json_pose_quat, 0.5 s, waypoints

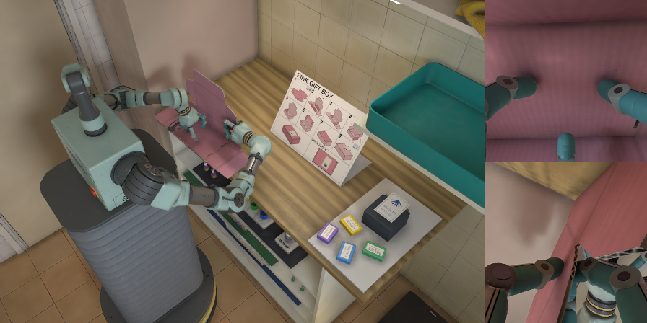R 552 86 904, 0 98 -20, -100 2 10, 0, tips 0 -10 144, 4 3 141, -6 4 142. L 468 212 824, 24 0 -97, -49 86 -12, 65, tips 0 41 147, 37 -18 147, -35 -20 147. Base. Camera -184 -1024 2191, 38 53 -76, 77 -63 -5
{"right": {"position": [0.552, 0.086, 0.904], "rotation": [0.426, -0.519, 0.575, 0.468], "gripper": 0.000, "thumb": [0.000, -0.010, 0.144], "index": [0.004, 0.003, 0.141], "middle": [-0.006, 0.004, 0.142]}, "left": {"position": [0.468, 0.212, 0.824], "rotation": [0.117, -0.262, 0.957, -0.033], "gripper": 0.065, "thumb": [0.000, 0.041, 0.147], "index": [0.037, -0.018, 0.147], "middle": [-0.035, -0.020, 0.147]}, "base": [0.000, 0.000, 0.000]}

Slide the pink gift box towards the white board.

{"right": {"position": [0.549, 0.019, 0.902], "rotation": [0.427, -0.516, 0.580, 0.463], "gripper": 0.006, "thumb": [0.000, 0.006, 0.134], "index": [-0.012, -0.007, 0.129], "middle": [0.013, -0.007, 0.128]}, "left": {"position": [0.465, 0.147, 0.820], "rotation": [0.120, -0.257, 0.958, -0.031], "gripper": 0.069, "index": [0.041, -0.019, 0.148]}}
